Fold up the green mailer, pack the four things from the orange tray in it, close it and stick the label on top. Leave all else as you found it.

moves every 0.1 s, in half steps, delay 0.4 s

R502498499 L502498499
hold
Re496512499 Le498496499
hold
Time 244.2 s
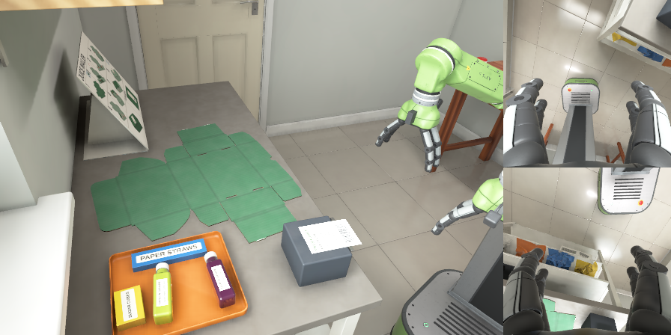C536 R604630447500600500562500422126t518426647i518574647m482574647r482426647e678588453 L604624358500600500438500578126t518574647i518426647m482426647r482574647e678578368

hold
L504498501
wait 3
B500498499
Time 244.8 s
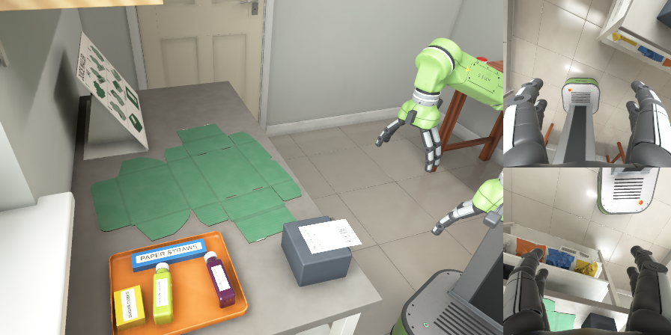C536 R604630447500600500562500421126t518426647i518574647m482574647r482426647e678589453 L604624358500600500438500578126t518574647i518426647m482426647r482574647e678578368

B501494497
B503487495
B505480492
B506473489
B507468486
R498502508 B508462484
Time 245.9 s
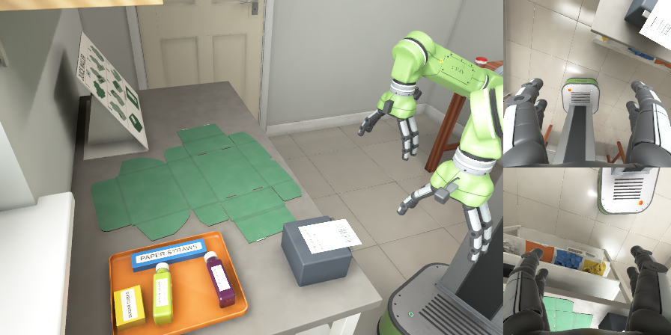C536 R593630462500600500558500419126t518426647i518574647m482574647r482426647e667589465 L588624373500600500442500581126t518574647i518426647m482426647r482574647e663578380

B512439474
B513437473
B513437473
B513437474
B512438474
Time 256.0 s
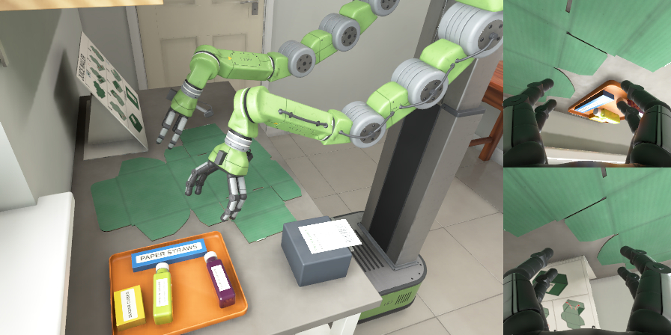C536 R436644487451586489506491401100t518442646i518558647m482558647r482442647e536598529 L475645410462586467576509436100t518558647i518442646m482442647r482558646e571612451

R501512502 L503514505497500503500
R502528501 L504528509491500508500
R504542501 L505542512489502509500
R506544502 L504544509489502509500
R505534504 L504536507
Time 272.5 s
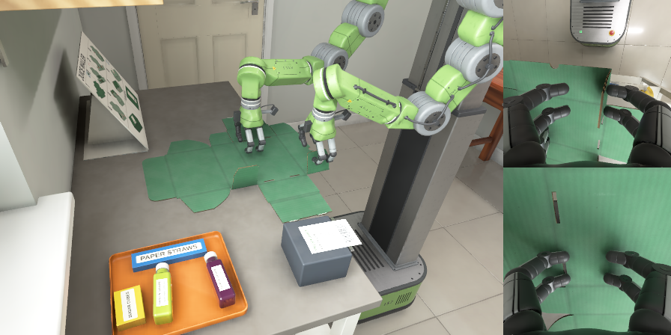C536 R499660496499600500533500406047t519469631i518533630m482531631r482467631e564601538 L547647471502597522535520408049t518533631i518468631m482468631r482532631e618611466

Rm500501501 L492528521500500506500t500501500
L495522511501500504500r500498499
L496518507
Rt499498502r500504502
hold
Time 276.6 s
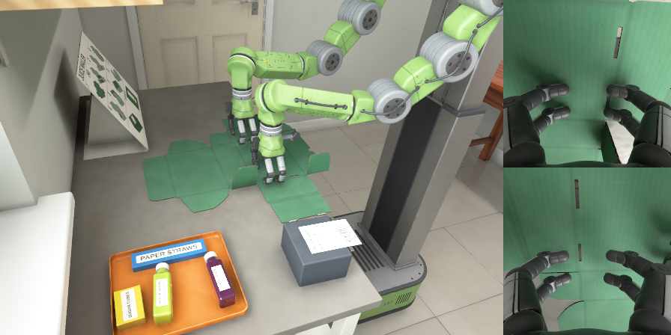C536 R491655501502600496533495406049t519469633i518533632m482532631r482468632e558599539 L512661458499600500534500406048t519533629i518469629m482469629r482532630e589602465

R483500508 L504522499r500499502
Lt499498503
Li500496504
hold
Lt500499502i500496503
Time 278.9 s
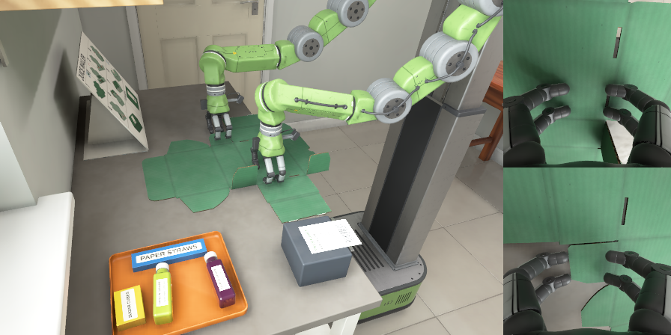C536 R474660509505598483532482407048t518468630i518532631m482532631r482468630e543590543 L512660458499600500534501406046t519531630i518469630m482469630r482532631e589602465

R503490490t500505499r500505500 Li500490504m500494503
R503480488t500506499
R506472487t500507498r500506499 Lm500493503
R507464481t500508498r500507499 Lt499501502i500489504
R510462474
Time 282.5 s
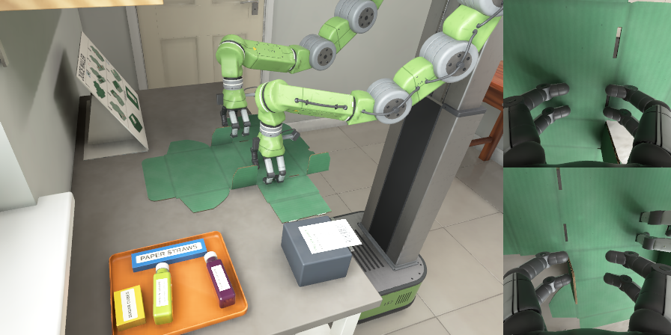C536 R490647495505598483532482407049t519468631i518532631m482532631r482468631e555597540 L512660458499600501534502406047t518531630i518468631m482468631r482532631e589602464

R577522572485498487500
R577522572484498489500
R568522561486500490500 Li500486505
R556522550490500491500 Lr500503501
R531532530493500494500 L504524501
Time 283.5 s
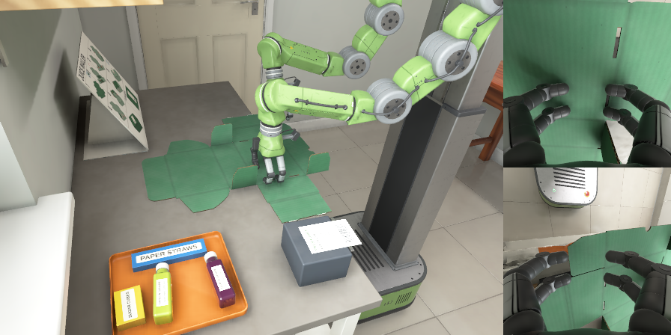C536 R527655529516591462528459413049t519468631i518532631m482532631r482468631e592611561 L512660458499600501534501406047t519531630i518468631m482468631r482532631e589602464

R508494467
R507484477502500501500
R502470486504500499500
R501458490509500496500 Lm500495502
R501454484514498496500 Li500486504
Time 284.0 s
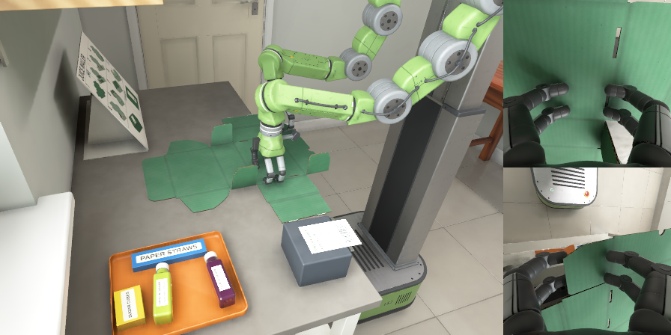C536 R529663524517591462528459413049t519468631i518532631m482532631r482468631e593613561 L512660458499600501534501406047t518530630i518468631m482468631r482532631e589602464

R504456472518498497500 Lt501502502
R509462461517498499500t499501499
R513470454516498501500
R514482450514498502500
R516494446513498504500 Li500488505
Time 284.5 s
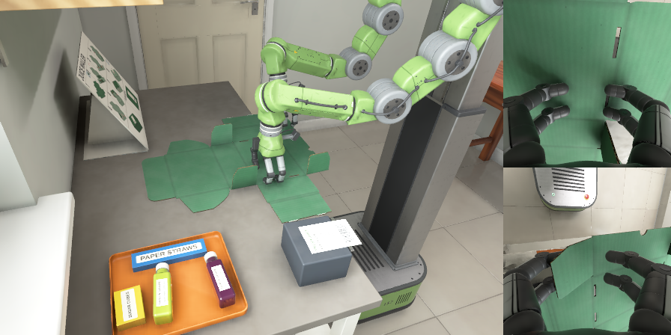C536 R530654520518593468528465411049t519467631i518532631m482532631r482468631e591611560 L512660458499600501534501406047t518530631i518468631m482467631r482532631e589602464

R517506449511498505500t500501500e498494485 Lm500496503e503506503
R516516451507500506500 Lm500496502r500504501
R513526456502500507500t501501500 Lt500503502i500489505
R509530461498500508500t501500500 Lt499503502
R508530473496500507500r500502499
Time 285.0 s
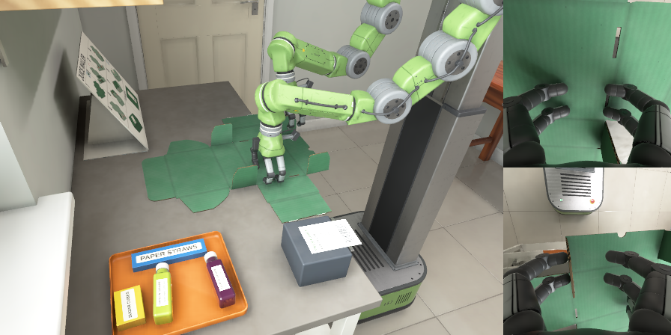C536 R534648509516597483529478407049t518468630i518532631m482532631r482467631e588608555 L512660458499600501534501406048t519530630i518467630m482467631r482532631e589602464

R505528483496500505500r500502500
R501524490r500502500 Li500489505m500496502
R500518492
hold
Lt500502502
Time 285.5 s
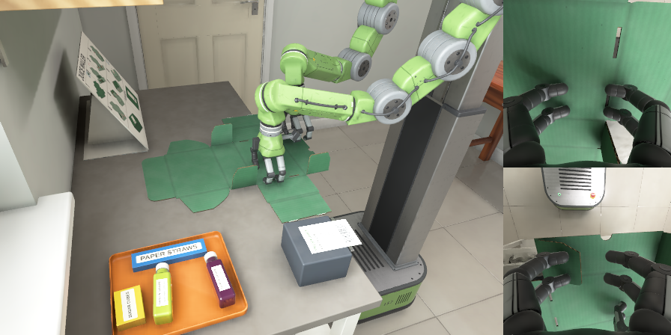C536 R538654498510598486531483406048t519468630i518532631m482532631r482467630e590610553 L512660458499600501534501406048t518531630i518467630m482467631r482532631e589602464

Li500490505m500497502
Rr500500501
R498500501 Lr500503501
R493486508501500498500
R489468522502500494500r500499501
R485456537501500490500 Lt501502502
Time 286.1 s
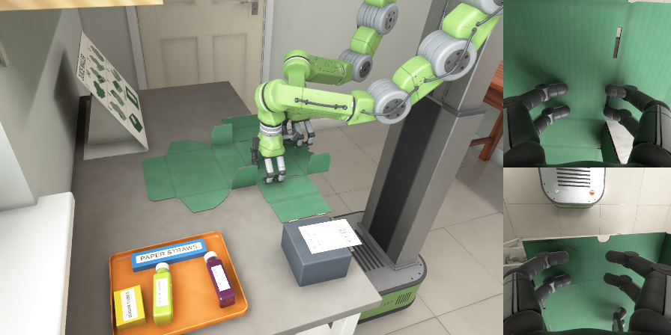C536 R538657497509598485531483407048t519468630i518532631m482532631r482469630e591611554 L512660458499600501534501406048t518531630i518467630m482468631r482532631e589602464

R479456550500500487500r500499501
R478468556496500491500r500499500
R478480554492500493500 Lr500502501
R486492533 Lt500501502i500490505
R493498510499500498500 Li500491505
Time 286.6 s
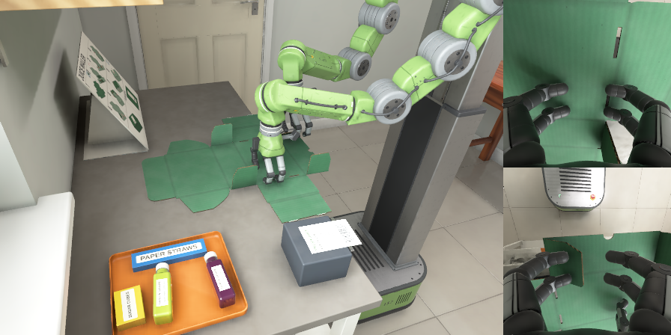C536 R537650502513598485530481407048t519468630i518532631m482532631r482469631e589610554 L512660458499600501534501406048t518531630i518467630m482468631r482532631e589602464

hold
Re502490501 Le503506503
hold
Lt499501502
hold
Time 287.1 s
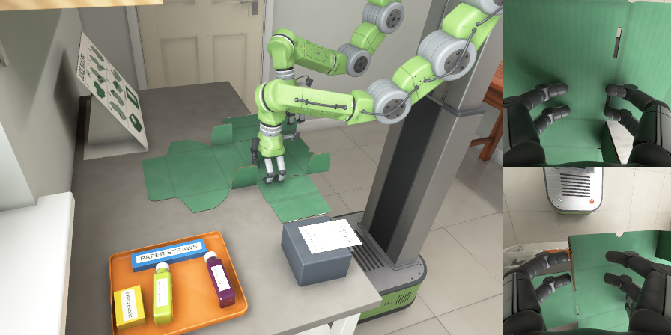C536 R533646511517597480529476407048t519468630i518532631m482532631r482468631e589607556 L512660458499600501534501406048t519531630i518467630m482468631r482533631e589602464

R499498498
R501478488502500507500 Lr500501501
R507458477504496516500
R512454472507478525500 Lt500501502
R517462471511458532500
R517482476513440533500 Li500492505
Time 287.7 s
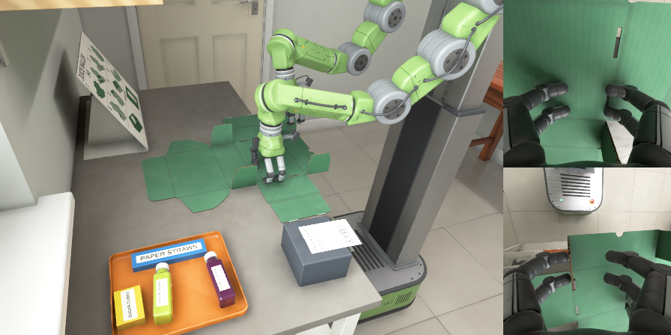C536 R534646511517597481529476407048t519468630i518532631m482532631r482468631e589606556 L512660458499600501534501406048t518531630i518467631m482468631r482533631e589602464

R515500484515428534500
R516510488516424532500
R518512489516422532500
R518512489516422532500 Lt501501502
R518512489515422534500 Lr500501501
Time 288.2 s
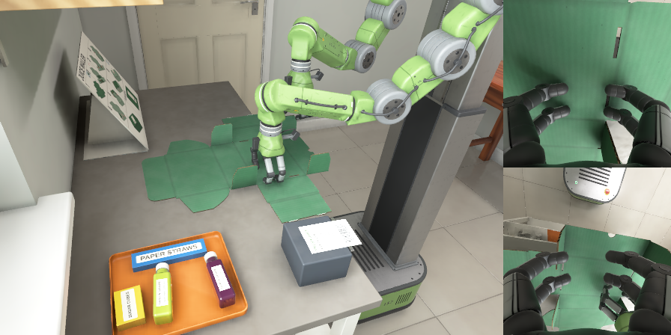C536 R537636505498599490557493418048t519468630i518532631m482532631r482468631e593603556 L512660458499600501534501406048t518531631i518467631m482468631r482532631e589602464

R515512490515422534500
R515514490516424532500
R515530492513436527500e530498555 Le506506502
R514550496508450521500 Li500493505
R509562498505470512500 Lt500502502
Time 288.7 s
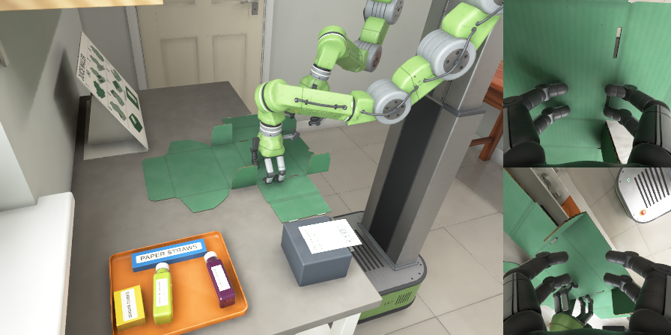C536 R541639502473596494594525477048t519468630i518532631m482532631r482468631e602605563 L512660458499600501534501406048t519531631i518467631m482468631r482532631e589602464

R502560499
R498540499 Lt499502502
R498516499 Lm500497502
Lm500497501
Lr500500501
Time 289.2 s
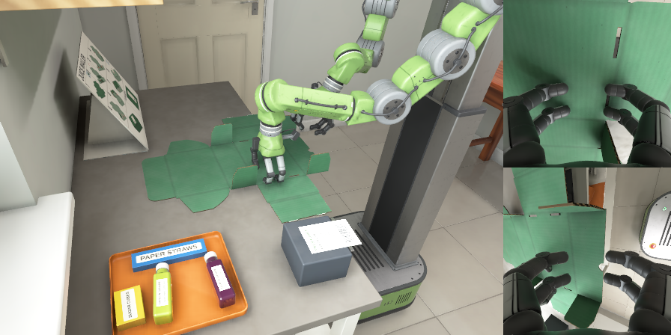C536 R545648501457589486584545529048t519468630i518532631m482532631r482468631e608606575 L512660458499600501534501406048t519531631i518467631m482468631r482532631e589602464

R496506499 Lr500500501
R494530498 Lr500500501
R492554498 Lm500498501r500499500
R487554496 Lr500499500
R481536493 Lt500502502
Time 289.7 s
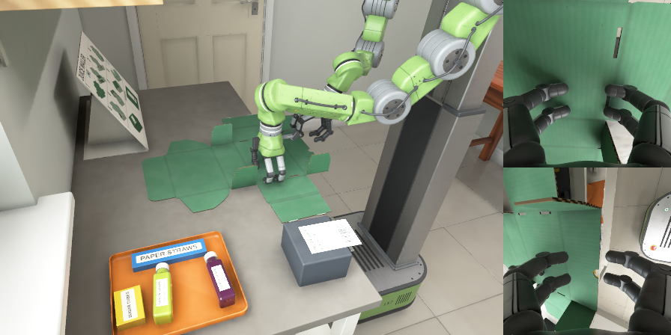C536 R545653501457589485584545529048t519468630i518532631m482532631r482468631e609607576 L512660458499600501534501406048t518531631i518467631m482468631r482532631e589602464

R472518490 Li500493504
R464506487
R464500487 Lt501502502
R470494489499500502500
R483476493 Li500494504
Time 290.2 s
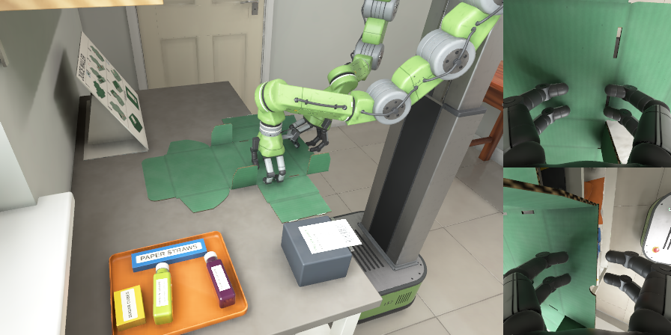C536 R542663500457589486584545529048t519468630i518532631m482532631r482468631e608609575 L512660458499600501534501406048t518531631i518467631m482468631r482532631e588602464

R492456498500500500500
R492448498
R485448496i500499500
R476450491m500499499 Lm500499501r500499499
R468452489i500497499 Lt499502502
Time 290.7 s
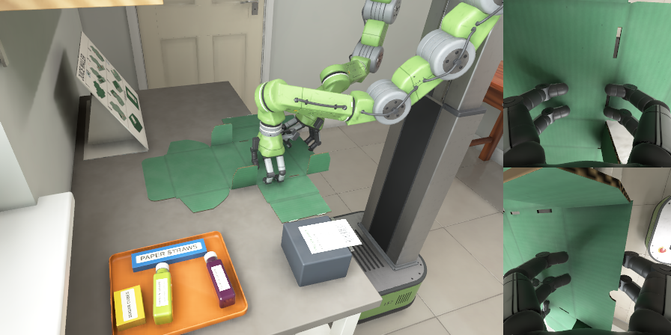C536 R536660497457589485584546529049t519468630i518533631m482532631r482468631e606609570 L512660458499600501534501406048t519531631i518467631m482468631r482532631e588602464

R461460484m500497498
R459468484i500496498m500496498
R470480489i500495498m500495498
Rm500495498
Ri500494498m500495498
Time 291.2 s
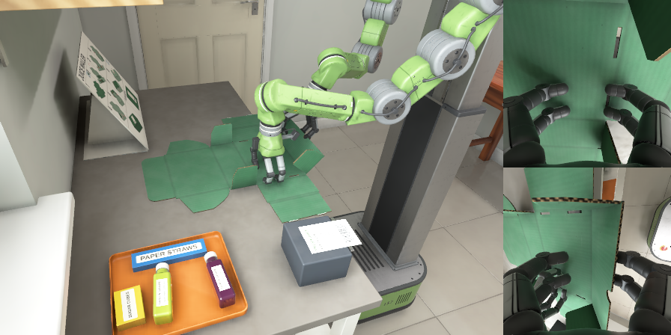C536 R531648496457589485584546529051t519468630i518535632m482535632r482468631e604608566 L512660458499600501534501406048t519531631i518467630m482468631r482533631e588602464

Ri500494498m500495498
R496498499t500498503i500497503m500498503r500497504 Lr500498500
R487496494t500495508i500503511m500505513r500491511 Lt500502502i500495504
R479496492501500496500t500488515i500512518m500513519r500486515
R479502494506500487500t500487513i500513516m500514516r500488511
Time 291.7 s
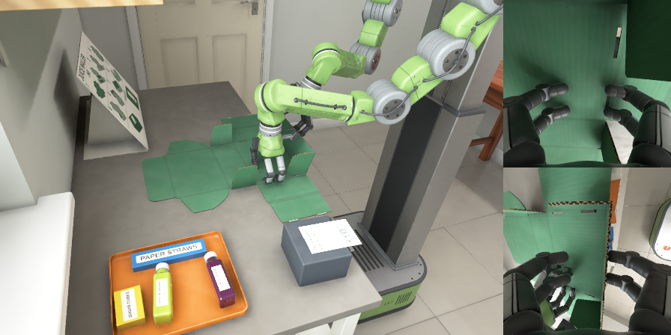C536 R526644494457589485584546529049t519468630i518533631m482533630r482468631e600607561 L512660458499600501534501406048t518531630i518467630m482468631r482532630e588602464

R485510496508500479500i500511510m500510509r500493506
R491520495510500472500i500503504 Lt501502502
R492528498511500470500i500498502
R490532497511500470500t500498499i500495500m500496500
R488536497510500472500t500499500i500495499m500496499
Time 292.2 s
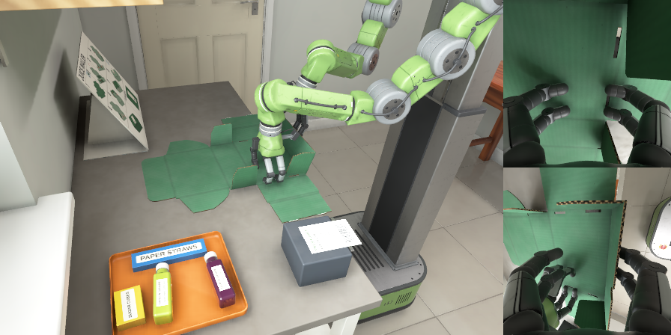C536 R524643493462592487587540530079t519455645i518550648m482550649r482453646e597606558 L512660458499600501534501406048t518531630i518467630m482468631r482532631e588602464

R488538497508500473500i500495498m500495498 Lm500500501
R490538497507500475500i500496498m500496498
R494534498508500479500i500496498 Lt500502502
R496532499507500483500m500497499 Lr500497500
R498530501504500487500i500497499m500497499 Lt499502502
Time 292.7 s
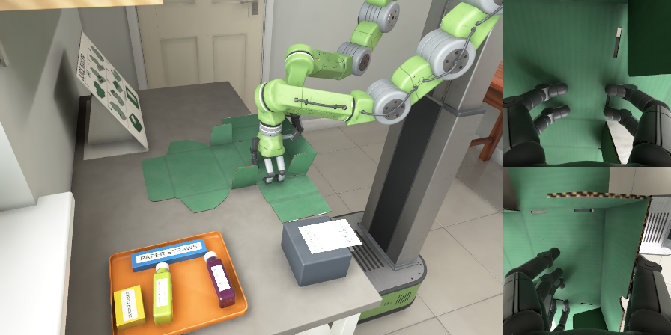C536 R522651493486599496593514532082t519452646i518550650m482550650r482452647e587603548 L512660458499600501534501406048t519531630i518467630m482468631r482532631e588602464

R501530502503500490500
R501528502505500491500i500498499m500498499
R505532506505500489500m500499499
R505534506
R505534506505500491500 Li500496505m500500501
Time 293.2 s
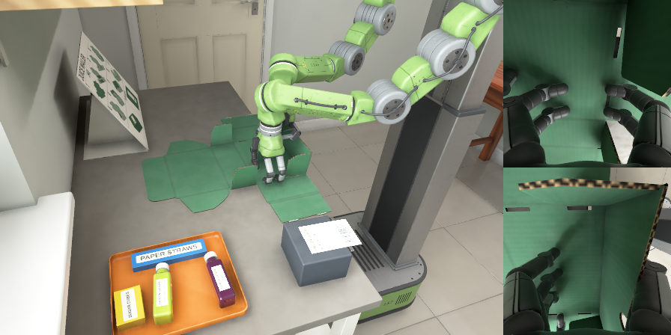C536 R522656492501600500594499533079t519452647i518547647m482547647r482452646e579601543 L512660458499600501534501406048t519531630i518467630m482468631r482532631e588602464

Rt499499500i500500501m500501500
hold
Ri500500501r500499502 L504522499i500496504
Rt499499501m500500501 L506506495t500502502
L507486492r500497499
Rt499498501 L506458481r500500499
Rr500497502 L502432471t500500499i500501499m500500499r500502500
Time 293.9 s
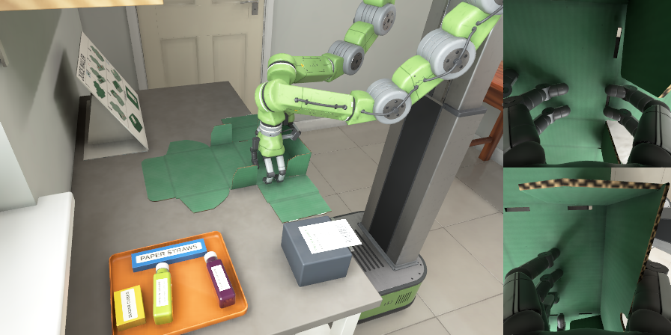C536 R522656492502600500595498532079t519453646i518548646m482548646r482452645e578600542 L512660458499600501534501406048t518531631i518468631m482468631r482532631e588602464

R508534507 L495434459i500504497
Rt499496500r500496502 L480448453t500499498
Ri500498500 L455472456i500503498
L431490463
Rt500497500m500498500 L433504472i500501499
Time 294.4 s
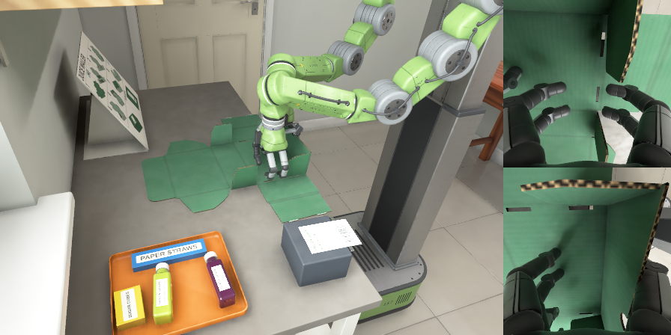C536 R522656492502600500595498532079t518454647i518548647m482549647r482454646e578601542 L513652455499600500533500406053t518533632i518464634m482468632r482530630e589602463

Rr500496502 L447504481
L471504492
Rt501498500
Rr500494502 L498502499
hold
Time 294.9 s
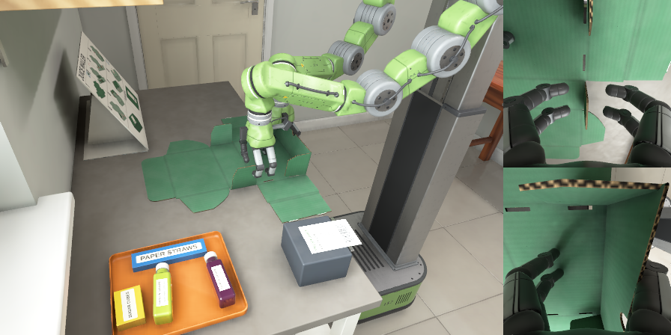C536 R522656492502600499595498532080t518452647i518548646m482548647r482453646e578601542 L502645445500600500533500406048t518532630i518468631m482468631r482532631e577593458

hold
Rt500500501m500499501r500494503
Rt500501501r500493503 L498504499
Rt500501500
Rt500501500i500499501r500492502 L496504499
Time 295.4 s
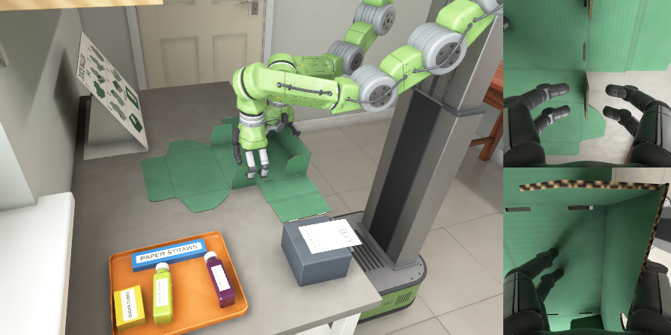C536 R522656492502600499595498532082t519450647i518548646m482548646r482454646e578601542 L499645444500600500533500406048t518532630i518468631m482468631r482532631e574590458

Rt500501499m500499500 L496504499
hold
Ri500499500r500491501
Lt500502506i500506504m500506504r500494504
Rr500490501 Li500505504
Lm500506503r500494503
Lt500501502i500499503m500506503r500494503
Rm500500499r500490501 Lt500501502i500497504m500507503r500493503
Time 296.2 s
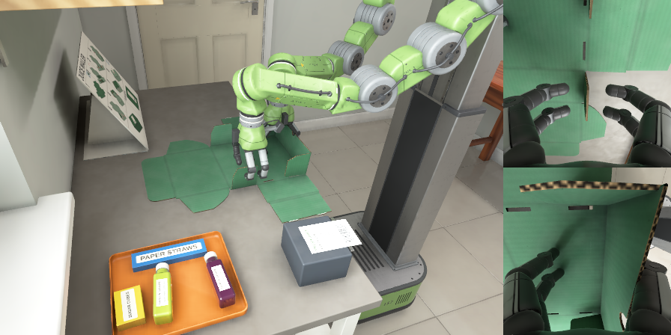C536 R522656492502600499595499532081t519452646i518548647m482548647r482454647e578601542 L499646444500600500533500406048t518532630i518468631m482468631r482532631e574590458

Li500496504m500507503r500493503
Li500496503m500507502r500493502
Rr500489501 Li500495503m500507502r500493502
Li500495503m500507502r500493502
Lt500501501i500495503m500508501r500492501
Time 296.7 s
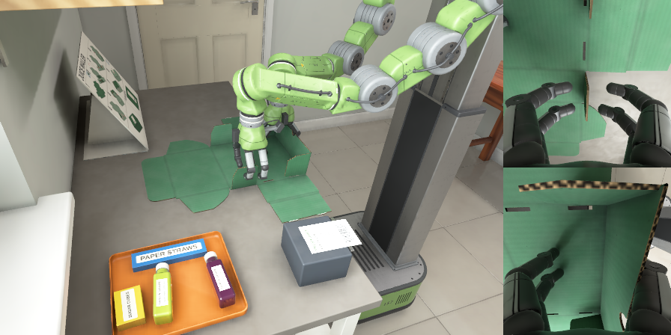C536 R522656492502600499595498532080t519452646i518548647m482548647r482453646e578601542 L499646444500600500533500406048t518534637i518471636m482476636r482524636e574590458

Ri500500499 Li500495503m500509500r500491500
Lt500503502i500495502m500510498r500490498
Rm500500501r500489502 Lt500506504i500495502m500510497r500490497
Ri500499500r500488502 Lt500511506i500495502m500511496r500489496
Lt500508505i500495502m500511496r500489496
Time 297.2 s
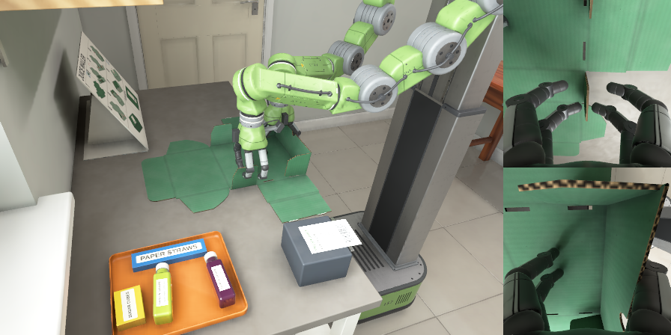C536 R522656492502600499595498532081t519451646i518548647m482548646r482453646e578601542 L499646444500600500533500406055t518535638i518464641m482486639r482514639e574590458

Ri500499501 L502500501t500508504i500495502
Rm500498500 L507496504i500495502
Ri500499501 L515492506i500496501
Ri500498501r500487501 L522488509
Rm500498500 L530488511
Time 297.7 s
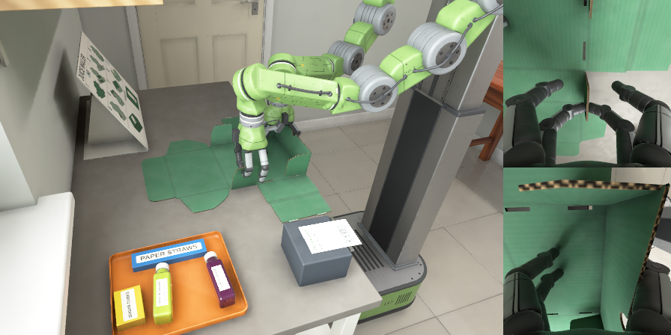C536 R522656492502600499595498532081t519452646i518548646m482549647r482453647e578601542 L499646444500600500533500406073t518545645i518456645m482493639r482507639e574590458

L535492514
Rr500486500 L539496516
Ri500498500 L541500516
Rr500485500 L541506516
L539512516
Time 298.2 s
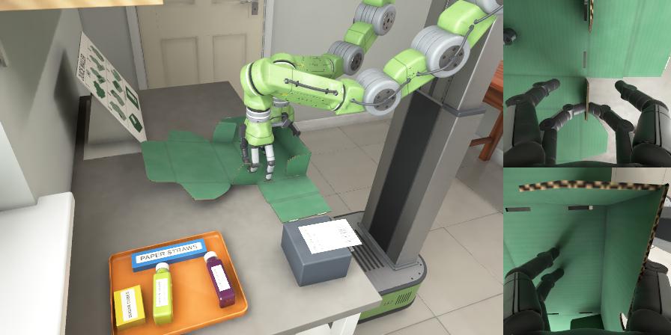C536 R522656492502600499595499532081t519452646i518548647m482548647r482453647e578601543 L503643446499600500533500406082t518549647i518451646m482493640r482507640e578594459

Rt500501500 L537518515
Rr500485501 L533522514
L530524513
Ri500499500m500500501 L524526511
L519524507
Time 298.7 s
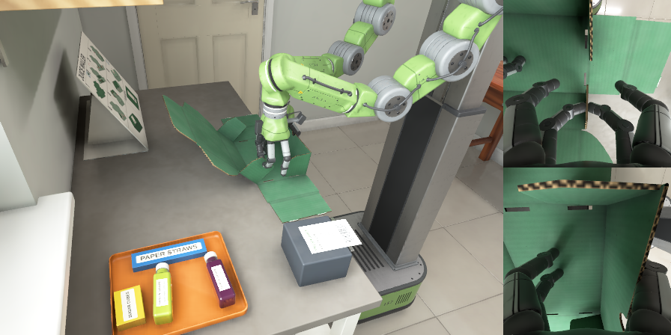C536 R522656492502600499595498532080t519451646i518548647m482547647r482453646e578601542 L514643450499600500533500406082t518549647i518451646m482493640r482507640e588599461

L513520504
Rm500499500 L508516502
hold
Ri500500499
hold
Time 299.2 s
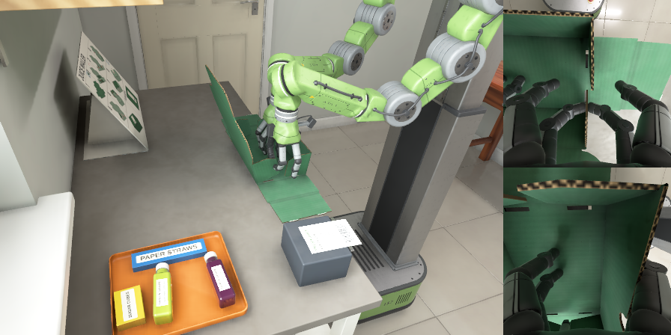C536 R522656492502600499595498532080t519452646i518547647m482548647r482452646e578601542 L521647453499600500533500406082t518549647i518451646m482493640r482507640e595603463

hold
Ri500500501m500500499 L500510500
L502514501
Ri500500501r500485501 L502512501
hold
hold
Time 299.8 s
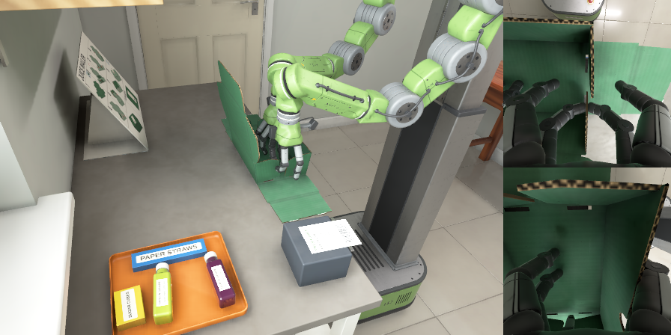C536 R522656492502600499595498532080t519452646i518548646m482548647r482452646e578601543 L522648453499600500533500406082t518549647i518451646m482493640r482507640e596604463

Lt500489500i500509500
Lt500477500i500514501
Lt500476500i500517499
Rm500499501 Lt500479499i500517498
Ri500498500 Lt500480497i500517497
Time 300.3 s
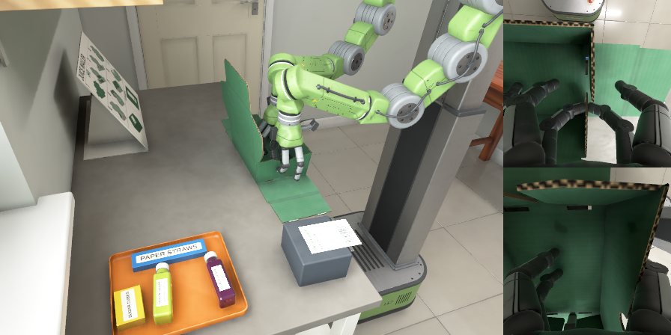C536 R522656492502600499595498532081t519452646i518549647m482548646r482452646e578601543 L523649454499600500533500406082t518549647i518451646m482493640r482507640e597605464

Lt500480496i500516496
Lt500481496i500516495
Lt500487497i500515495
Li500513495
hold
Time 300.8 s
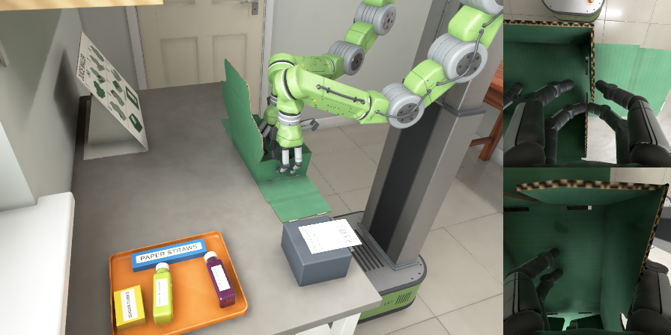C536 R522656492502600499595499532080t519452646i518548647m482548647r482452646e578601543 L523649454499600500533500406025t518516646i518475645m482493640r482507640e597605464

Lt501494497i500513495
Lt501491496
Rr500486501 Lt501489494
Lt501487494
Lt501486493
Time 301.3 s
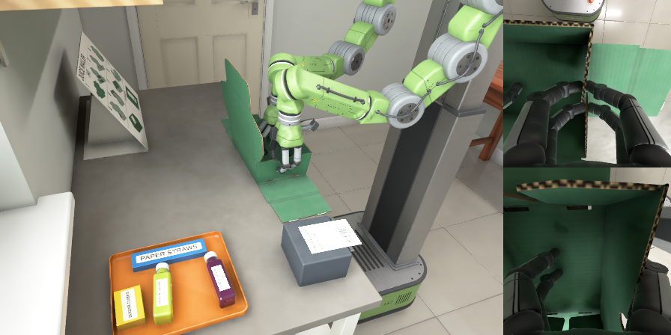C536 R522656492502600499595499532080t519452646i518548646m482548647r482452646e578601543 L523650454499600500533500406000t518503643i518488641m482493640r482507640e597605464

L499512498t501485492
Ri500499501 L499518496
L500522494
L500526494
Rm500501500r500486501 L500526494
Ri500500499
